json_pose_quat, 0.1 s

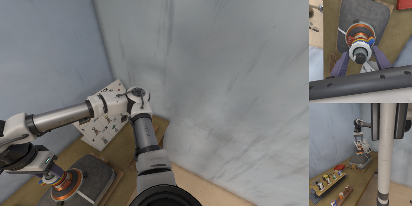R 301 404 283, 0 0 -100, -24 97 0, 58. Base. Head 13 41. Camera 252 19 727, 73 17 -66, 23 -97 0
{"arm": {"position": [0.301, 0.404, 0.283], "rotation": [0.002, 0.121, -0.993, 0.000], "gripper": 0.058}, "base": [0.000, 0.000, 0.000], "head": [0.227, 0.717]}

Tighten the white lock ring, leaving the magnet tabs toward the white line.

{"arm": {"gripper": 0.039}, "head": [0.229, 0.717]}
